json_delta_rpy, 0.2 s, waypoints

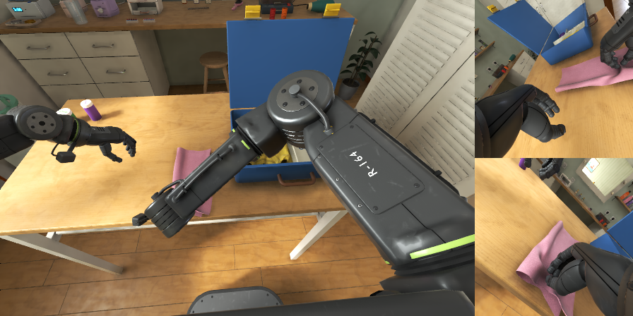R 388 120 14, 3 0 -100, 100 -1 3, 3, tips 13 35 102, 18 49 104, 4 51 105, -10 47 103, -23 49 92. L 505 287 100, 0 0 -100, -62 78 0, 22, tips 12 -22 104, 18 -56 105, 4 -57 106, -10 -57 102, -23 -59 92. Base. Camera 129 -3 539, 62 -5 -79, -8 -100 0

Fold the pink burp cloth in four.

{"right": {"position": {"x": 1.6, "y": -0.1, "z": 7.9}, "rotation": {"roll": 0.1, "pitch": 1.5, "yaw": 0.0}, "grip": 0.01, "thumb": {"thumb_x": 0.3, "thumb_y": 1.7, "thumb_z": -0.6}, "index": {"index_x": -0.1, "index_y": -1.7, "index_z": -0.5}, "middle": {"middle_x": 0.0, "middle_y": -0.4, "middle_z": -0.1}, "ring": {"ring_x": 0.0, "ring_y": -0.1, "ring_z": 0.0}, "little": {"little_x": -0.1, "little_y": 0.5, "little_z": 0.0}}, "left": {"thumb": {"thumb_x": 0.1, "thumb_y": 0.1, "thumb_z": -0.1}, "index": {"index_x": 0.0, "index_y": 0.1, "index_z": -0.2}, "middle": {"middle_x": 0.0, "middle_y": -0.1, "middle_z": 0.0}, "ring": {"ring_x": 0.0, "ring_y": -0.1, "ring_z": 0.0}, "little": {"little_x": 0.0, "little_y": -0.2, "little_z": 0.0}}, "base": {"forward": 0.0, "left": 0.1, "turn_left": 0.0}}
